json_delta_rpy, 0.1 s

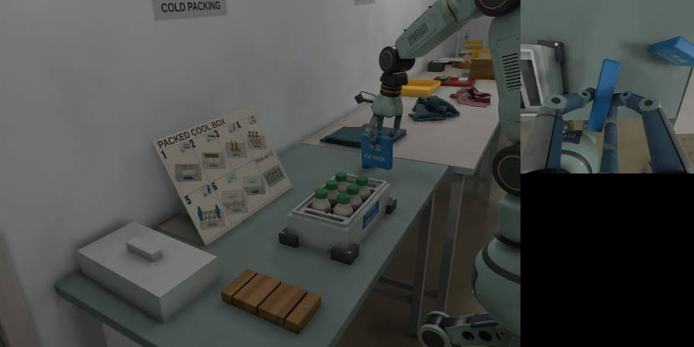R 366 -184 163, 15 -6 -99, -46 -89 -1, 15, tips 0 -26 147, 10 6 142, -2 9 145. Base. Camera -36 1012 566, 55 -75 -38, -82 -57 -6

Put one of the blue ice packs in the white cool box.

{"arm": {"position": {"x": 1.7, "y": 21.5, "z": 5.2}, "rotation": {"roll": 0.2, "pitch": 0.0, "yaw": 3.7}, "grip": 0.00}}
